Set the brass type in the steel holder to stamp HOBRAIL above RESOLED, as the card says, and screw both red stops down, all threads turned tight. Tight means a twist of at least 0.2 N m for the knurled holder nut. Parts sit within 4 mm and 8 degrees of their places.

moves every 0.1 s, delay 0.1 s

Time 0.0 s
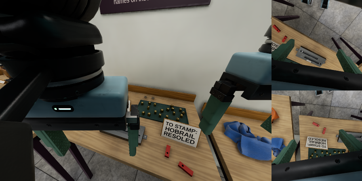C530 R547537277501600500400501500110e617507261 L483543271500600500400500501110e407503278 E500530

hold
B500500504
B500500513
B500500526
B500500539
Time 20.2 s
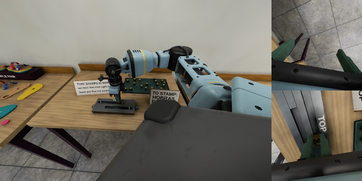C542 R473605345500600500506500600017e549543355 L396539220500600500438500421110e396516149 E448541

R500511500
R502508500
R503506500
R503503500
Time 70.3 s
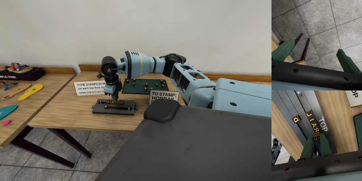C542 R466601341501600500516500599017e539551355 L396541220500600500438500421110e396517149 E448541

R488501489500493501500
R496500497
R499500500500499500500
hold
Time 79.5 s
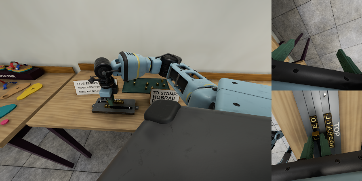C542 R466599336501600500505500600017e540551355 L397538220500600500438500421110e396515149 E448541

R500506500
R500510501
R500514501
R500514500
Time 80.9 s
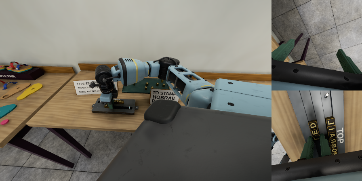C542 R465607336500600500505500600017e539554354 L397538220500600500438500421110e396515149 E448541

hold
hold
hold
R501494501500501501500
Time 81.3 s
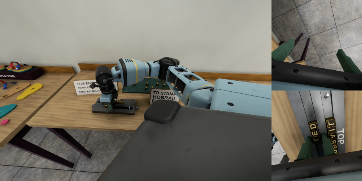C542 R465608336501600500505500600027e539555354 L397538220500600500438500421110e396515149 E448541

R503486503e504490501
R511483511500505500500
R522487522500511499500
R532492532500517500500
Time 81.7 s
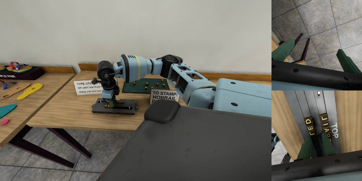C542 R470602341500600500514500599027e545552355 L396538220500600500438500421110e396516149 E448541

R539492539500520500500
R543493542500521500500
R543494542500521500500
R542497541500521499500
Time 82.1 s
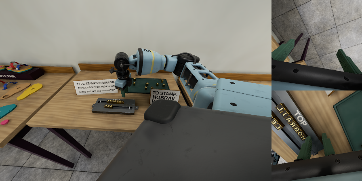C542 R487599359500600500543500590027e564549353 L396538220500600500438500421110e396516149 E448541

R542499542500521499500
R542502542501521500500
R543504542501521500500
R543505542500520500500
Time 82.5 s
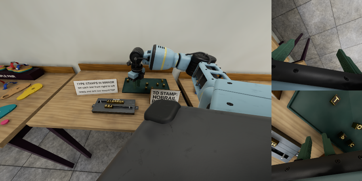C542 R506600377500600500570500572027e578548350 L396538220500600500438500421110e396516149 E448541

R542505542500520500500
R535505535500518499500
R526504525501513499500
R515502514501507500500
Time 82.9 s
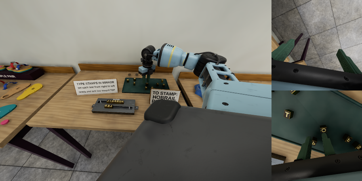C542 R521602392500600500586500551027e583547347 L396538220500600500438500421110e396516149 E448541

R506501506
R500500501
hold
hold
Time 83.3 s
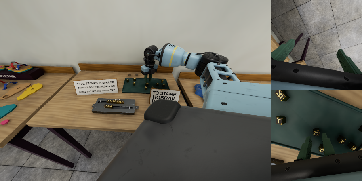C542 R523602393500600500587500549027e584547347 L396538220500600500438500421110e396516149 E448541

hold
R500503500
R500507500500501500500
R500512500
R500515500
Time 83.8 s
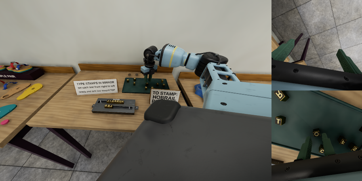C542 R522604393500600500587500549027e584548347 L396538220500600500438500421110e396515149 E448541

R500514500
R500509501500500500473
R500504500
hold
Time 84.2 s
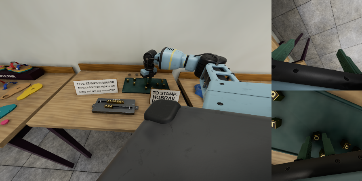C542 R522609393500600500587500549018e583549347 L396538220500600500438500421110e396515149 E448541

hold
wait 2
R501499500
R500493500e501495500
R499486500
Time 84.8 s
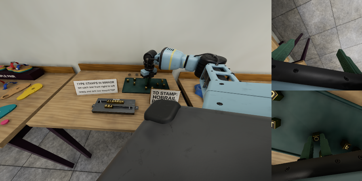C542 R523608393500600500587500549017e584548347 L396538220500600500438500421110e396516149 E448541

R497480497500498500500
R493479492500496500500
R482483481500490500500
R470490469500484500500
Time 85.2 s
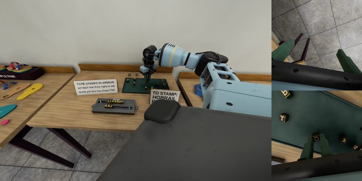C542 R519600389500600500583500555017e583547347 L396538220500600500438500421110e396516149 E448541

R463492461500481500500
R461493457499479500500
R459494456499478500500
R459496456499478500500e474501509
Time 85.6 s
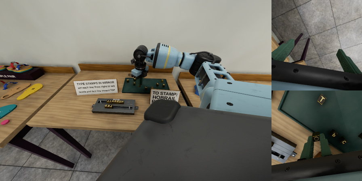C542 R502597371500600500562500578017e575548350 L396538220500600500438500421110e396516149 E448541

R459498457500479500500e471501509
R459501456500478500500e466502509
R459504456499478500500e462504508
R460504457499478500500
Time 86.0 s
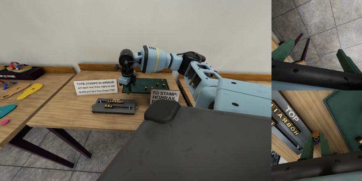C542 R484597352500600500533500594017e560549354 L396538220500600500438500421110e396516149 E448541

R462505459500480500500
R466506462500482501500
R477504475500488501500
R489502488500494500500
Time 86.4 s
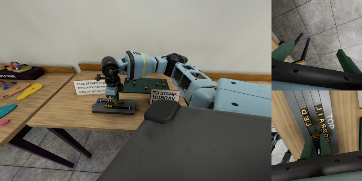C542 R470599337500600501508499600017e545551355 L396538220500600500438500421110e396516149 E448541

R496501496499497500500
R499500499
hold
hold
R500503500
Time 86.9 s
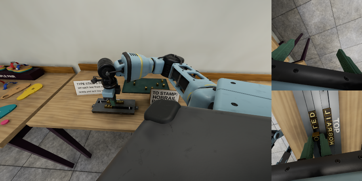C542 R469599336500600500505500600017e543551355 L396538220500600500438500421110e396516149 E448541

R500506501
R500510501
R500513500
R500514500
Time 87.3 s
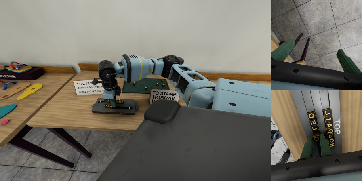C542 R469604336500600500505500600017e543553355 L396538220500600500438500421110e396516149 E448541

R500512500
R498509500
R497505500
R497502500
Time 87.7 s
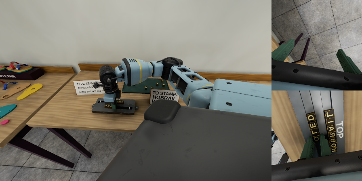C542 R468607336500600500505500600017e543555354 L396538220500600500438500421110e396516149 E448541

R498502500
hold
hold
R500502500500500500510
hold
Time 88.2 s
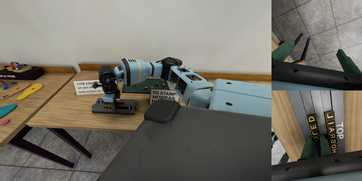C542 R468607336500600500505500600017e542555354 L396538220500600500438500421110e396516149 E448541

hold
hold
R500499500
R502491502
R505483505e505490501
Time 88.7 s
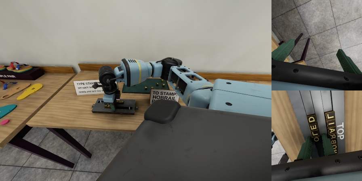C542 R468608336500600500505500600027e543555354 L396538220500600500438500421110e396516149 E448541

R515485515e519488502
R526492525500501500500
R535495534
R538494539500501500500
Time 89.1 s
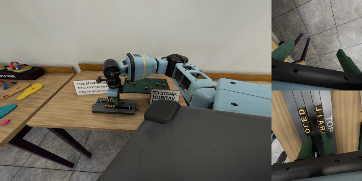C542 R476602344500600500506500600027e555551355 L396538220500600500438500421110e396515149 E448541

R539495540
R539495540501501499500
R540495538501502499500
R542496536
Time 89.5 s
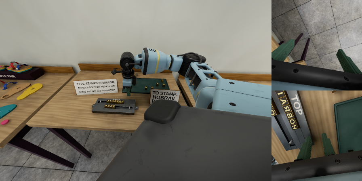C542 R493600361500600500507500600027e571549352 L396538220500600500438500421110e396515149 E448541

R544498533500501500500
R546500529500502500500
R548501525
R549502522
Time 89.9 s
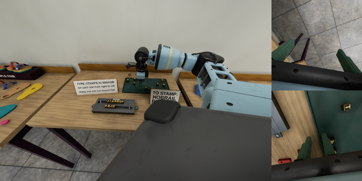C542 R513599375500600500510500600027e586546346 L396538220500600500438500421110e396515149 E448541

R552503520500501499500
R553504518500502500500
R553505517500502500500
R552504516
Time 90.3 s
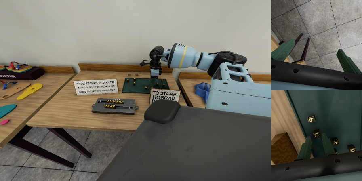C542 R535600383500600500512500599027e599543337 L396538220500600500438500421110e396515149 E448541

R547503516501501499500e519498485
R537503514
R523502509500501500500
R510502503
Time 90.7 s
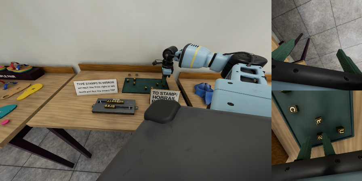C542 R554602390500600500513500599027e605542332 L396539220500600500438500421110e396516149 E448541

R502500501
hold
hold
hold
R500503500
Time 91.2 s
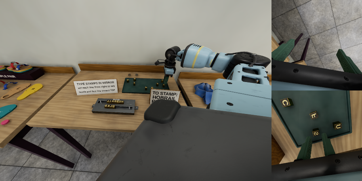C542 R555603390500600500514500599027e605542332 L396539220500600500438500421110e396516149 E448541

R500507499
R500512499500499500500
R500515500
R500513500
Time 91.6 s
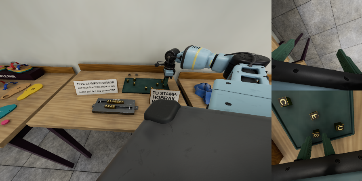C542 R555607390500600500513500599027e605542332 L396539220500600500438500421110e396516149 E448541

R500509500
R500504500
hold
hold
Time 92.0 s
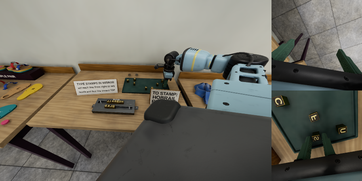C542 R555610390500600500513500599027e605542333 L396539220500600500438500421110e396516149 E448541

R500500500500500500473
hold
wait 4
R500499500
R500493500
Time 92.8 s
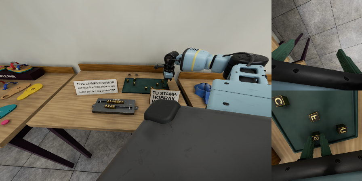C542 R555610390500600500513500599017e605542333 L396539220500600500438500421110e396516149 E448541

R499485500
R496480499
R491480496
R477486491
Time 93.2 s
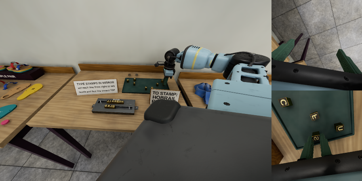C542 R554603390500600500513500599017e605542332 L396539220500600500438500421110e396516149 E448541

R462492486500499500500
R452495483
R448494482500499500500
R448494482500499500500
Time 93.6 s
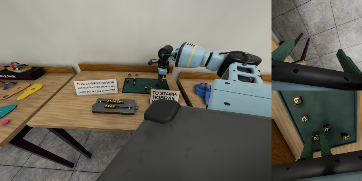C542 R537599383500600500512500599017e597544339 L396539220500600500438500421110e396516149 E448541

R448495481500498500500
R449496479
R450497475499499501500
R453498472499499501500
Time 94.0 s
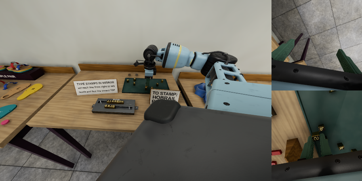C542 R515597375501600500510499600017e584547347 L396539220500600500438500421110e396516149 E448541

R456500468e470503513
R459501465500499500500e468500512
R460502462500498501500
R462504460
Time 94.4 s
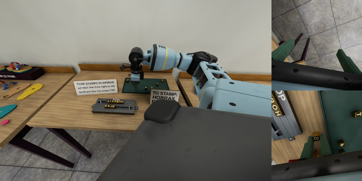C542 R496597360500600500508500600017e570548352 L396538220500600500438500421110e396516149 E448541

R463504459500499500500
R463504460499498500500
R464504462
R473503471
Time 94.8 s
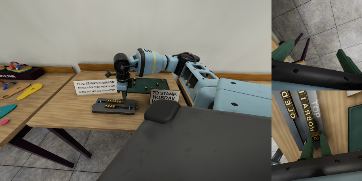C542 R479599343500600500505500600017e553551355 L396538220500600500438500421110e396515149 E448541

R482502481
R491501491
R498500497
hold
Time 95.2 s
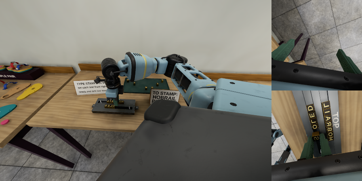C542 R473599335500600500505500600017e547552355 L396538220500600500438500421110e396515149 E448541

hold
R501503501
R502506501
R502510501
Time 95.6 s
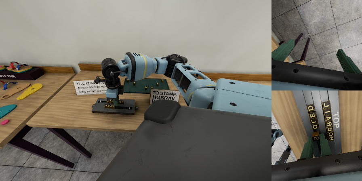C542 R473600336500600500505500600017e547552355 L396538220500600500438500421110e396516149 E448541

R501513500
R500514500
R500512500
R498508500
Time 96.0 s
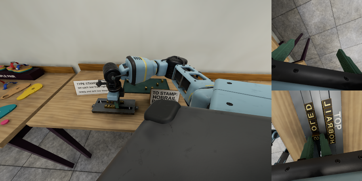C542 R473606336500600500505500600017e548554355 L396538220500600500438500421110e396516149 E448541

R496506500e496499500
hold
R498501500
hold
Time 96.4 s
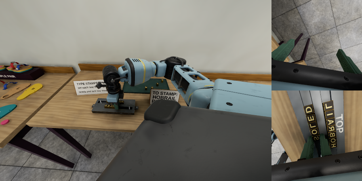C542 R472607336500600500505500600017e547554355 L396538220500600500438500421110e396516149 E448541

hold
hold
R500501501500500500510
hold
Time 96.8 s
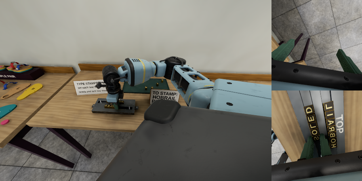C542 R472608336500600500505500600025e546554355 L396538220500600500438500421110e396516149 E448541

R500501500
hold
R500495501500499500500
R501486504500497500500
